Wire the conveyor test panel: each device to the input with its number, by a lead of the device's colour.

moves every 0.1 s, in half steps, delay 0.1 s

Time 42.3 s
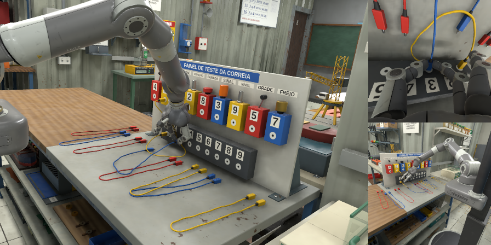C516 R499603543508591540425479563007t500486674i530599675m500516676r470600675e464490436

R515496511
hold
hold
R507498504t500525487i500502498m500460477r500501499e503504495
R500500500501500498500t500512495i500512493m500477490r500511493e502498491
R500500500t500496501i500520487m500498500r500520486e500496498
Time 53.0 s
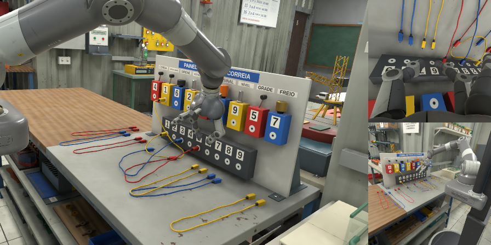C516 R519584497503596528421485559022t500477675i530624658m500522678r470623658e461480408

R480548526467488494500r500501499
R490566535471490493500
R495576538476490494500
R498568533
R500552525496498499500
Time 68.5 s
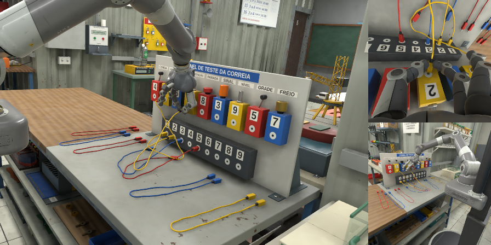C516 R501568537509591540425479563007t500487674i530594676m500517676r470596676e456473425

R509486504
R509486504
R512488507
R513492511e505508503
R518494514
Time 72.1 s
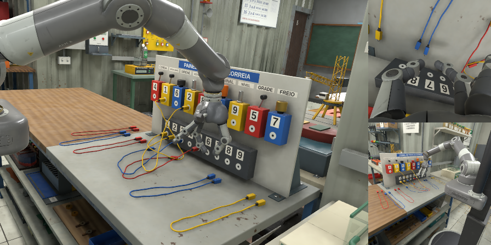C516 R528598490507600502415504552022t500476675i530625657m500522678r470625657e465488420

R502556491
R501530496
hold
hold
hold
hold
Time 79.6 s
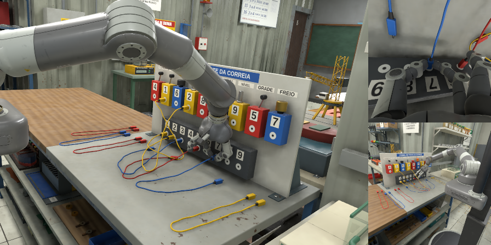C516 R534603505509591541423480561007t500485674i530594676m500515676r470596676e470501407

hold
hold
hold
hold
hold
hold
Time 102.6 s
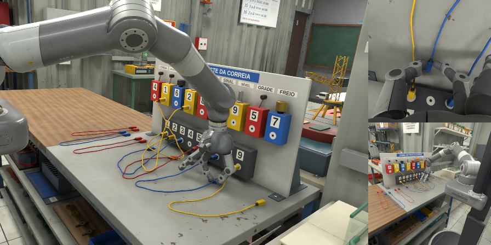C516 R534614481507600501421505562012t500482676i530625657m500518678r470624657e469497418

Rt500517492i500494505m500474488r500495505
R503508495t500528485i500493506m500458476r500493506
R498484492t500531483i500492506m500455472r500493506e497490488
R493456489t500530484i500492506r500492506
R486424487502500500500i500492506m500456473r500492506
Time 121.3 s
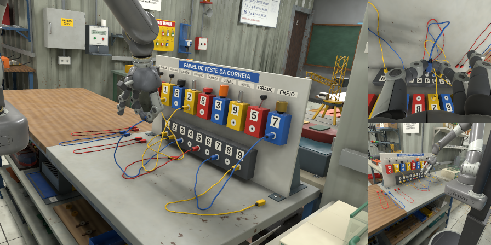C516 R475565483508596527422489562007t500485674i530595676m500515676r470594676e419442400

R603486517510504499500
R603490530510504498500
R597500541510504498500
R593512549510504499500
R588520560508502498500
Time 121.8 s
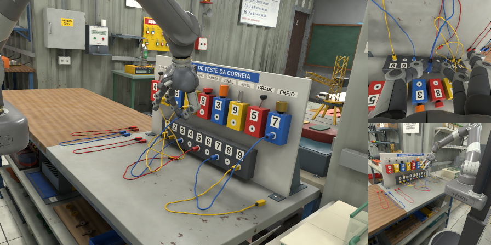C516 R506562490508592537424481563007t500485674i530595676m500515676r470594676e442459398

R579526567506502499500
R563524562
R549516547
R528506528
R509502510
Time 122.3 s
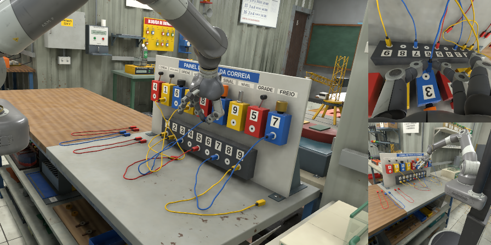C516 R524567504508591540425479563007t500485674i530595676m500515676r470594676e454470408

hold
hold
R503500503
R504502507
R506502509
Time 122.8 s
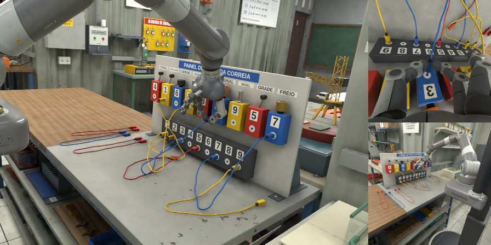C516 R525568506509591541425479563007t500485674i530595676m500515676r470594676e455472410

R510500508
R510498506
R508498506
R508494506
R505490505
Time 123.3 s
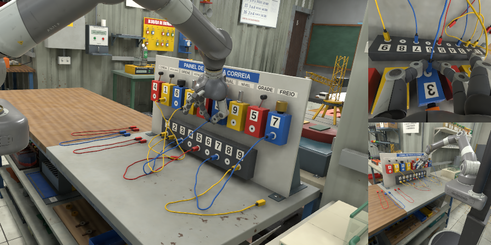C516 R527568507509591540425479563007t500485674i530595676m500515676r470594676e457473412

R507486504
R507484504
R508488506
R511492510
R514496515
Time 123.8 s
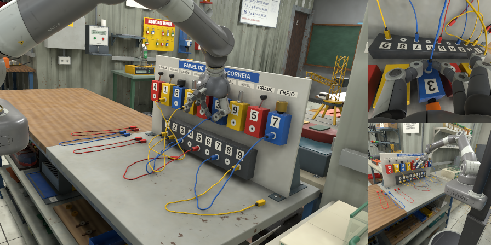C516 R528566508508591540425479563007t500485674i530595676m500515676r470594676e457473413

R517496518
R514496515
R512498515
R509498512501502498500
hold
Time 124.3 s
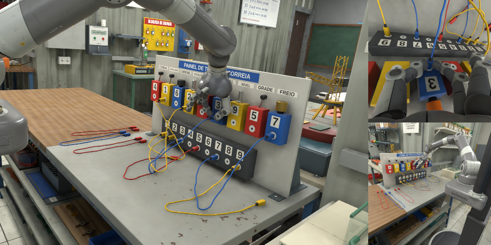C516 R530565509508591540424479562007t500485674i530595676m500515676r470595676e458475414

hold
hold
hold
hold
hold
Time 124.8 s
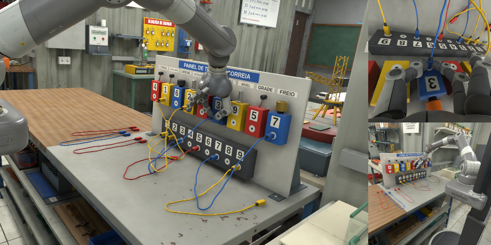C516 R530565509509591541424480562007t500485674i530595676m500515676r470595675e458475414

hold
hold
hold
hold
hold
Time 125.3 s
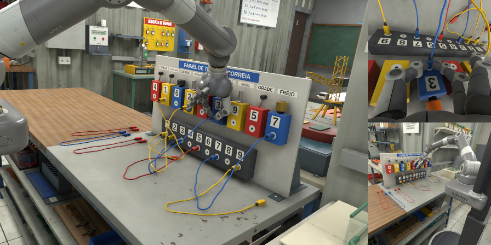C516 R530565509509591541424480561007t500485674i530595676m500515676r470595675e458475414

hold
hold
hold
hold
hold
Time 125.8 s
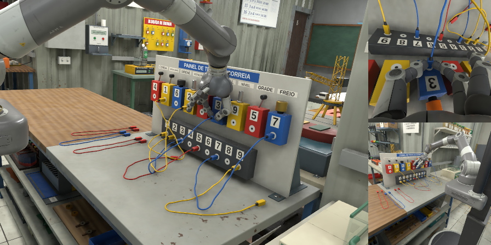C516 R530565509509591541423480561007t500485674i530595676m500515676r470595675e458475414

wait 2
R499498504t500515494m500476489r500500501
R496498499t500499500m500499500r500499500
Rt500499500m500501500r500500499
R498498500t500498500m500502500r500500499
R502498500t500499499r500501500
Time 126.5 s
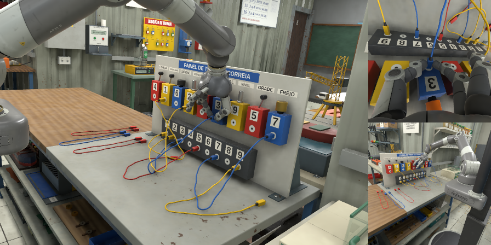C516 R530565509509591541424480562012t500482674i530595676m500517677r470594675e457474413

R502496500t500498499i500502499m500501499r500501500
R500496498t500498500i500504498r500503499
R499492496r500505498
R497474488r500505498
R491454480
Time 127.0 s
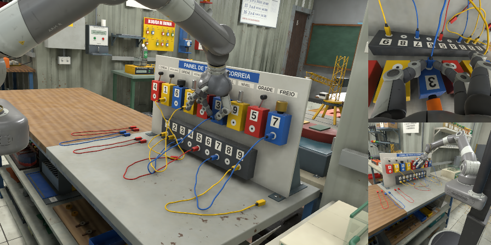C516 R530562508510591540425480563015t500480674i530599675m500518676r470599674e456472413

R476434469t500498501i500512493m500502501r500512494
R459428467t500497501i500516490r500515491e456452466
R438446475498500500500t500497501i500516490m500503501r500516489e450450467
R417474488496498501500t500497501i500514490m500502501r500513490
R408504503496498501500i500510492r500510493
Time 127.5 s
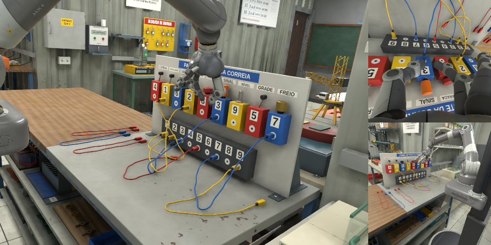C516 R516548501510591540425481563020t500477675i530618663m500521677r470618662e443458405

R406526512496500501500
R408538513494498501500i500504497r500503498
R411540515494498500500
R411544516494498500500
R411546516494498500500
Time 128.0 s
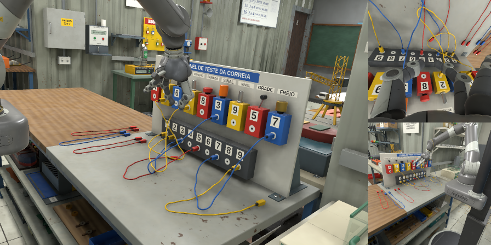C516 R490558505510593535424485563022t500476676i530623658m500522678r470625657e432449408

R415550515494498500500i500502498
R417554515494498500500
R419556514
R421560514494498500500
R427564512494498500500
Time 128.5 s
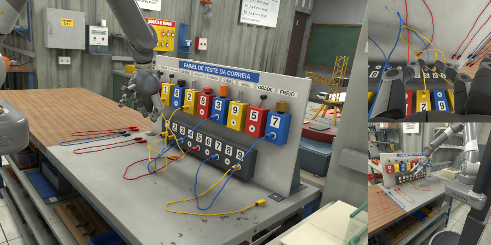C516 R469572509511595531424488563022t500476676i530623659m500522678r470624657e427446416

R436570514496500499500
R453578516496500499500e516518564
R470586518496498499500
R484592519496498499500
R490590519496498499500
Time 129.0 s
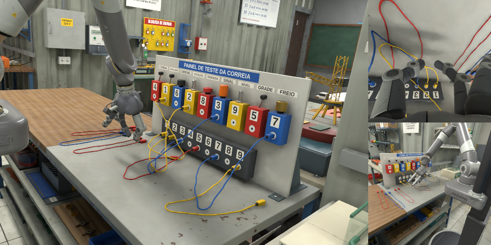C516 R455597514511596526423492563022t500476676i530623659m500522678r470624657e431451439

R496574516
R503554512
R505528505
hold
R500498500
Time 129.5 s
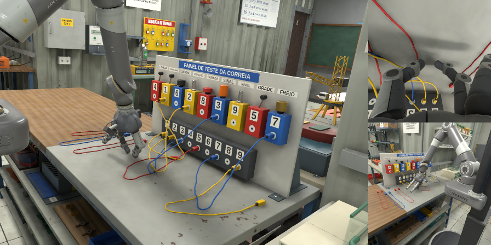C516 R455610516511596525422493563022t500476676i530623659m500522678r470624657e433457452

hold
R500502500
R506508499
R512514497
R510518498
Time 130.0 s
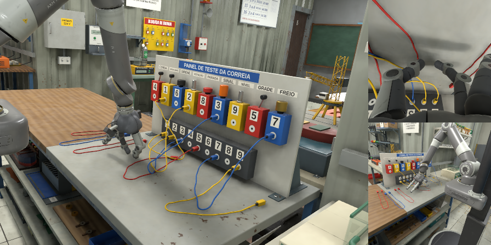C516 R456611516511596525422493563022t500476676i530623659m500522678r470624657e434458453

R504520499
R488512493
R470506487
R461506483t500498501
R453506479
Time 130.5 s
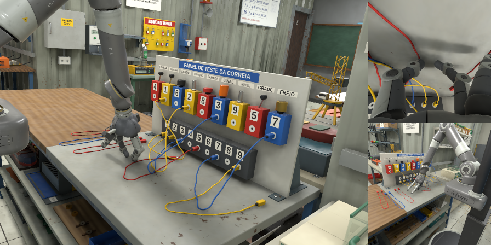C516 R453613514512596525422494562022t500476675i530623659m500522678r470624657e428457458

R451506477
R451508477499502502500
R453508479
R453506477
R451508477
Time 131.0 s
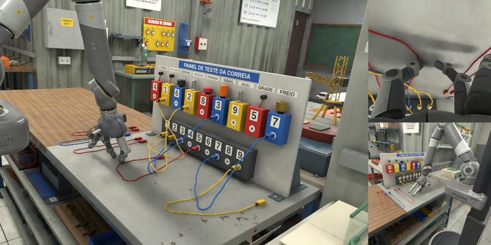C516 R441613509512596525422494563023t500475676i530623659m500522678r470624657e412453467

R451508477t500501501
R453508477
R453506477
R453508477
R453508477t500501500
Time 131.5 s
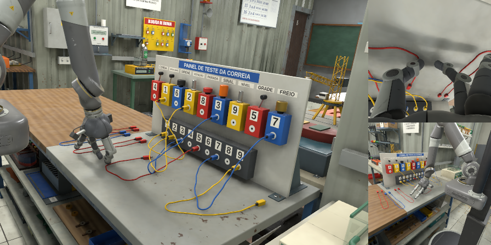C516 R429613504512596525422494563023t500475676i530623659m500522678r470624657e399451472

R453508477
R458506480
R474486488
R493464496497502503500t500501499
R509462502495502503500
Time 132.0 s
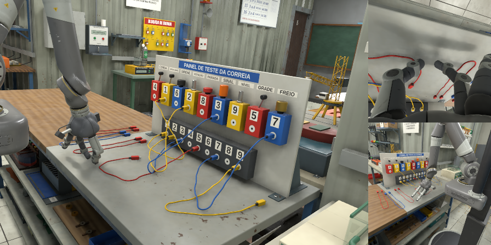C516 R421609500512596523423494563022t500476676i530623659m500522678r470624657e393447467

R518474506
R519484510496502501500
R517486510494502501500
R517486508
R518484506496500501500
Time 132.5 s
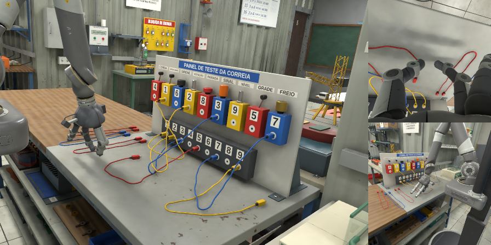C516 R426604502511597519424496564022t500476675i530623659m500522678r470624657e405444455

R517484508496502501500
R519486512496502501500
R545490524490502502500e548516488
R574496539483504504500e567532504
R587504548481506505500
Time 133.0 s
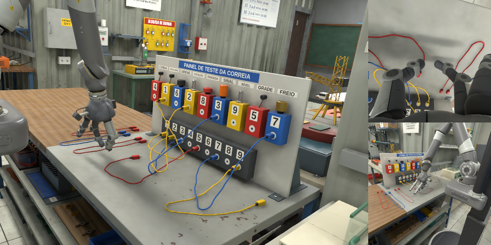C516 R437600507510599510425501566022t500476675i530623659m500522678r470624657e417447451

R585512549483506504500
R564516541488504503500
R545516532
R523510517498500499500
R507502504500500498500
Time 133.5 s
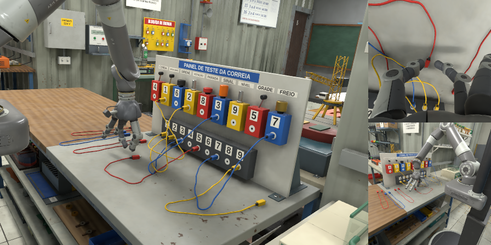C516 R453604517507600500427505568022t500476675i530623659m500522678r470624657e430458458

hold
hold
R508518508500502500500
R518534514500504500500
R516542513500506500500
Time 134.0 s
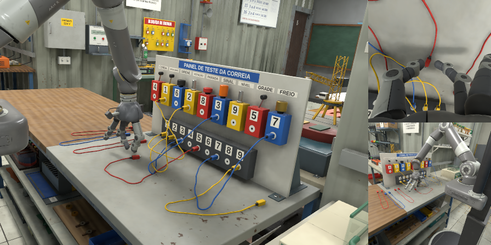C516 R455607519507600500428505569022t500476675i530623659m500522678r470624657e431461460

R508540506
R502530501
R500518500t500503500i500502498m500497500
R500510500t500504500m500496500
hold
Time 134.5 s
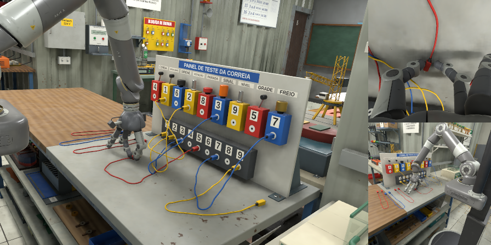C516 R456614520507600500429505570018t500478675i530622659m500520677r470624657e434465464

R501508498t500504500m500497501
R503510497t500504500m500497501
R503510495t500504500m500497501
R503512495t500499500m500501501
R503510495t500510496i500501499m500484494r500498501
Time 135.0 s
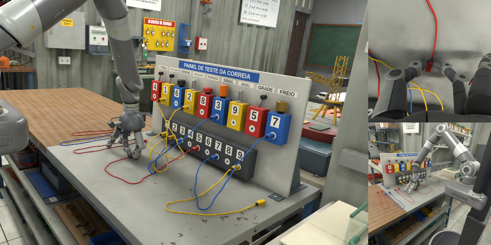C516 R456614520507600501429505570013t500482676i530622660m500518677r470624657e434466464

R503506495t500522489i500498502m500467483r500495504
R498482490t500530483i500494505m500456473r500493506
R492450484t500529484i500492506r500492506
R489420472i500492506r500492506
R487410458502500500500i500493505r500492506
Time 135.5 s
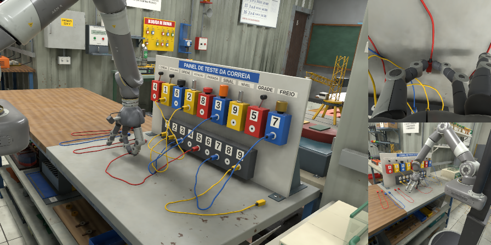C516 R455604516508600500429505571007t500485674i530613666m500515676r470614665e430458458

R490412443504500499500i500493505r500492505
R492420430504500501500i500494504r500492505
R498432418504498501500r500492505
R504444410506498500500i500499500r500492505
R516452409508500500500i500499500
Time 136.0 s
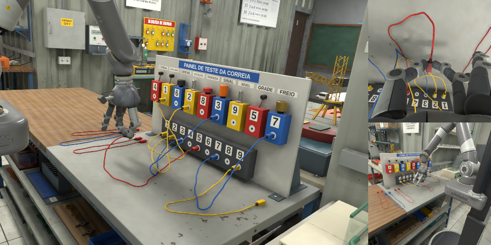C516 R453585499509599505429503570007t500485674i530606672m500515676r470604672e418444439

R529454412508500500500t500528485i500498501e445468438
R545456416509498502500i500495503r500499500e452476450
R556460420509498502500
R565464422508498500500
R572466428508498500500r500497501
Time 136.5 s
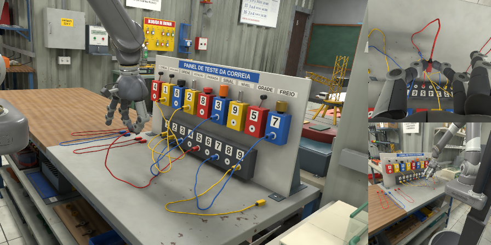C516 R466572473509598516428495569007t500485674i530601674m500515676r470599675e403435420

R578468435510498499500
R584470439510498499500
R589474446510498499500m500457473r500498501
R596476455510500499500e549520459
R599478467510500498500
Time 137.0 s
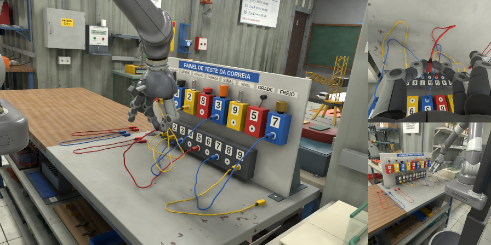C516 R488564459508596525427489567007t500485674i530600674m500515676r470596676e408437413

R602482478510498498500
R604486494510498498500
R605490506510500498500
R605496515510500498500
R602500521508498498500
